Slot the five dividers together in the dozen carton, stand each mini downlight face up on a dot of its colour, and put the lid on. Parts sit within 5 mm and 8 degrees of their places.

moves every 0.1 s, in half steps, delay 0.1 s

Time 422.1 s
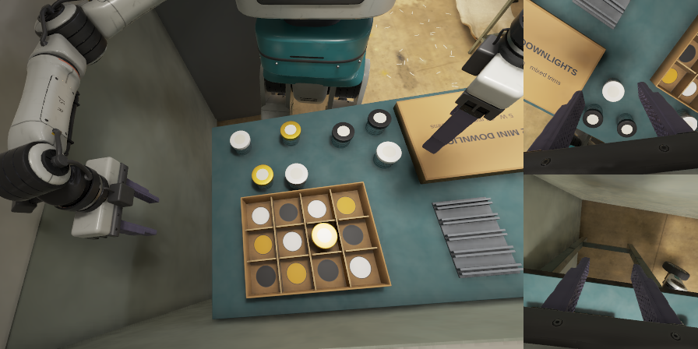C566 R416625279500600500491500600063e398566352 L566606309500600500430500429080e634546339

hold
L498502500
L494514506
L488532512e496498496
L480554520
L472570526
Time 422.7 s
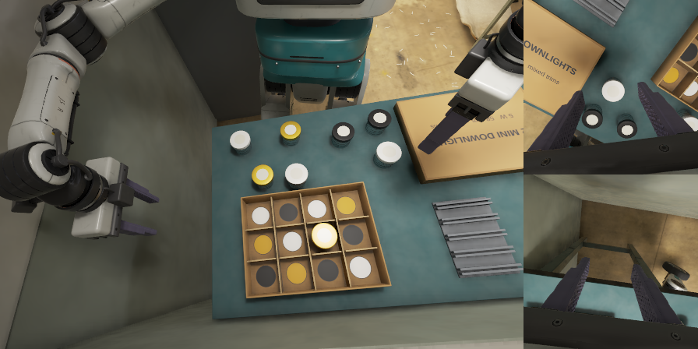C566 R416625279500600500491500600063e398566352 L564609311500600500430500429080e634546339

L469584533
L469590533
L474586526e477508468
L480574520
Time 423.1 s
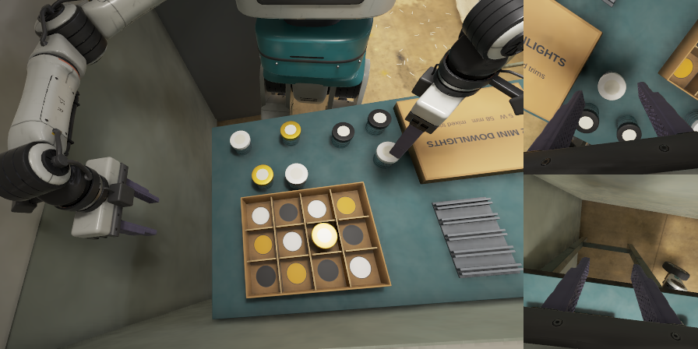C566 R416625279500600500491500600063e398566351 L558627317500600500430500429080e630549333

L488556512
L494540506
L498520500
hold
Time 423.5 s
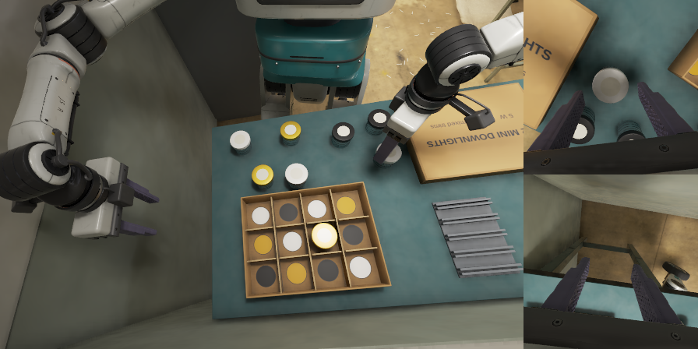C566 R416625279500600500491500600063e398566351 L555640320500600500430500429080e626551327

hold
hold
hold
L504484496
L510466490
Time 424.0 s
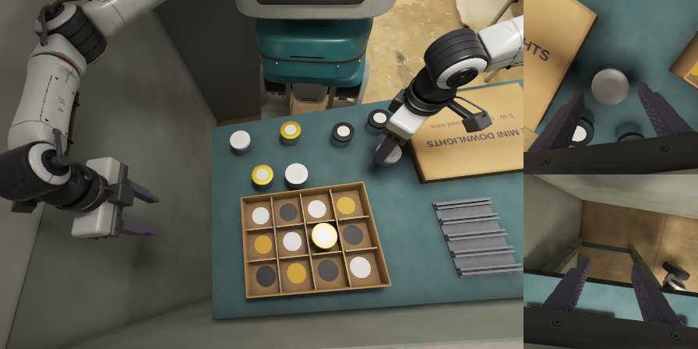C566 R416625279500600500491500600063e398566351 L555641320500600500430500429080e626551327

L518446484
L522430480
L526416474
L529406469e517480532
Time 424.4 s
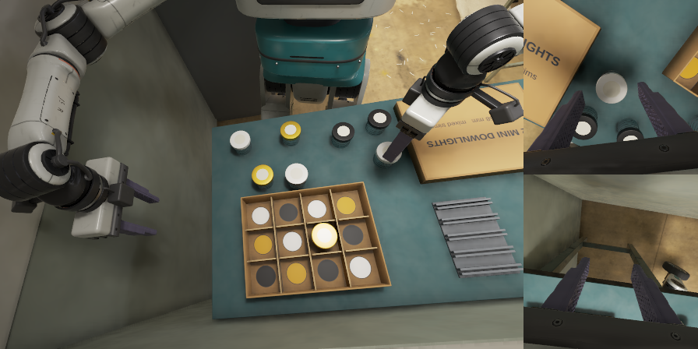C566 R416625279500600500491500600063e398566352 L558630317499600500430499429080e631550333

L528412474e510478526
L524424478
L518446484
L512464488
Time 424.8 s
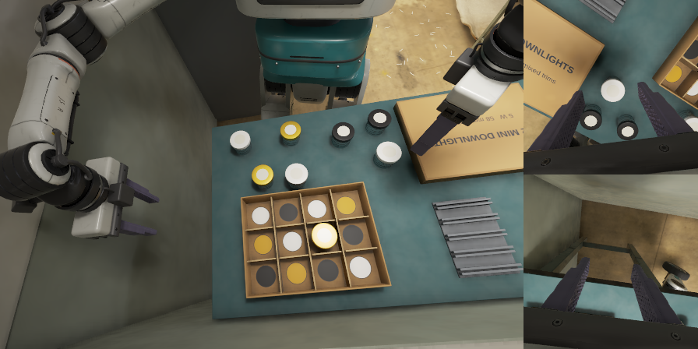C566 R416625279500600500491500600063e398566352 L564611311499600500430499429080e634546339

L506482494
hold
hold
hold
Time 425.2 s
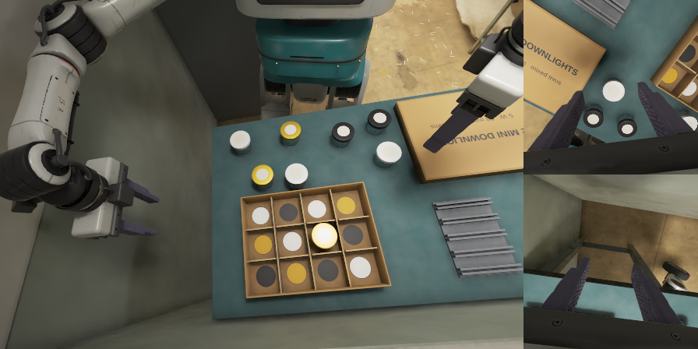C566 R416625279500600500491500600063e398566352 L566606309500600500430500429080e634546340

L494516506
L486534512
L480554520
L472570526
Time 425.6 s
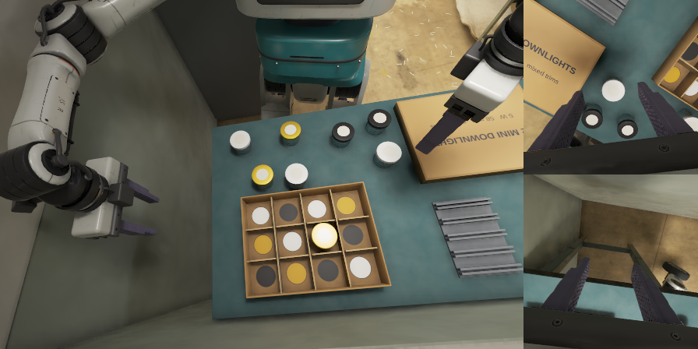C566 R416625279500600500491500600063e398566352 L564611311500600500430500429080e634546339

L469584531e482502474
L469592533
L474586526
L480574520
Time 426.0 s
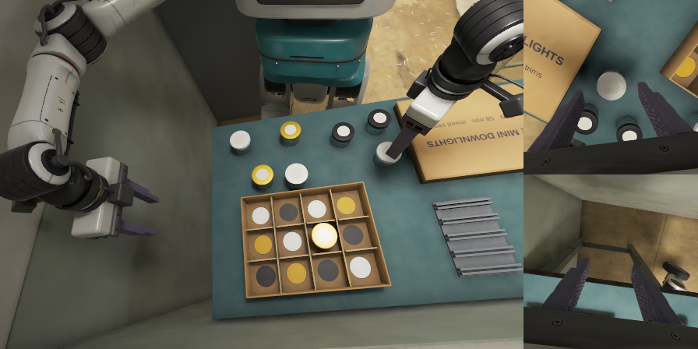C566 R416625279500600500491500600063e398566351 L557629318500600500430500429080e630547333

L488556510
L494538506500502500500
L498520502
hold
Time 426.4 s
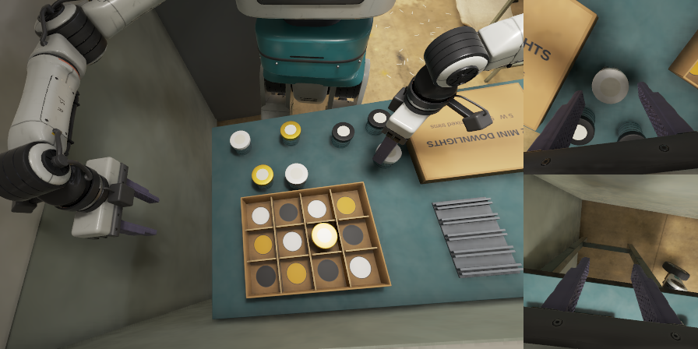C566 R416625279500600500491500600063e398566351 L555641320501600500429501429080e626551327

hold
hold
L504484494
L510466490
L516446484
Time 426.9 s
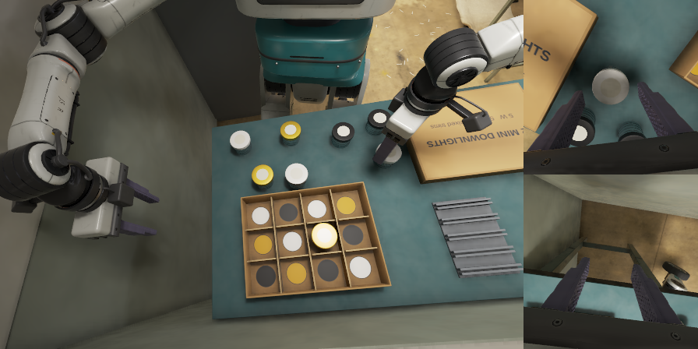C566 R416625279500600500491500600063e398566352 L555640320500600500429500429080e627551328

L522430478e523482534
L528414474e523480538
L530406471e521484534
L528412474e512486524
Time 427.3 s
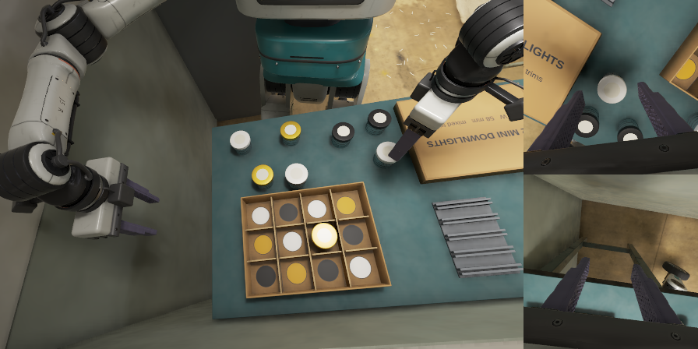C566 R416625279500600500491500600063e398566352 L560625315500600500429500429080e632548335

L524426476
L516444482
L510464488
L506482494
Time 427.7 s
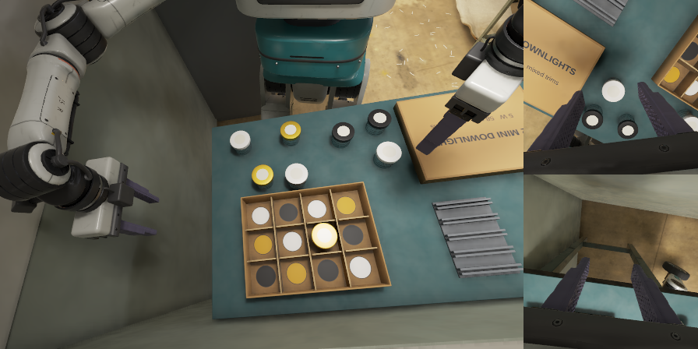C566 R416625279500600500491500600063e398566352 L565608310500600500429500429080e634546339

hold
hold
hold
L494516506
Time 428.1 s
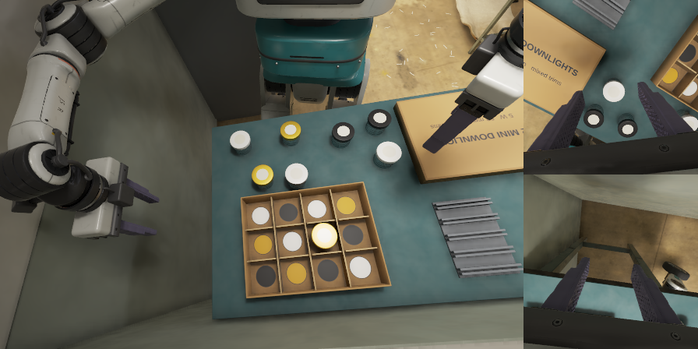C566 R416625279500600500491500600063e398566352 L565606309500600500429500429080e634545339

L488534512
L480554520
L472570526e490504482
L469584533e486504476
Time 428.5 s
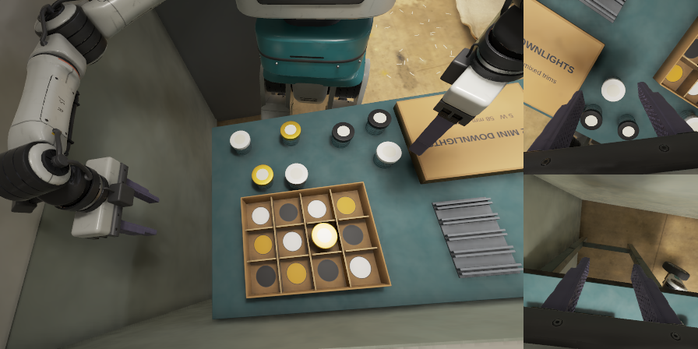C566 R416625279500600500491500600063e398566352 L562615313501600500429500429080e633546338

L469592533e479510468
L474586526e477514466
L480574518500498502500e479516470
L488556510
